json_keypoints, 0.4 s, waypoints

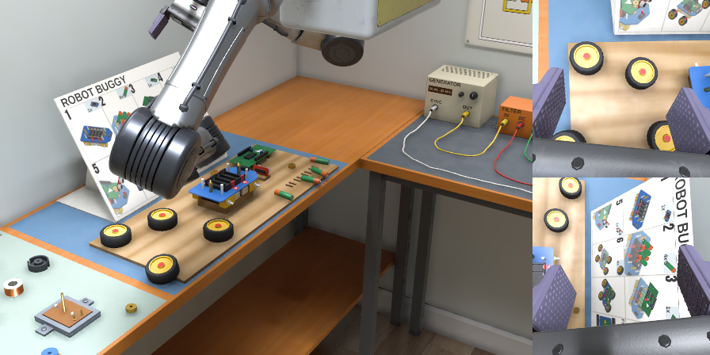R 480 -24 1210, 21 70 -68, 91 12 40, 94. L 312 225 1038, 78 -17 -61, -21 -98 0, 94. Base. Camera -602 1199 1672, 51 -74 -44, -83 -56 -1
{"right": {"points": [454.1, -108.7, 1291.0, 427.8, -31.0, 1186.6, 531.2, -17.7, 1232.6]}, "left": {"points": [218.4, 244.7, 1110.6, 299.7, 169.0, 1037.8, 323.5, 280.5, 1037.6]}, "base": [0.0, 0.0, 0.000]}

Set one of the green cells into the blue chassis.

{"right": {"points": [406.8, -106.6, 1254.2, 373.5, 5.9, 1192.0, 475.1, 6.8, 1243.6]}, "left": {"points": [218.6, 244.8, 1110.8, 299.9, 169.0, 1037.9, 323.6, 280.5, 1037.7]}}
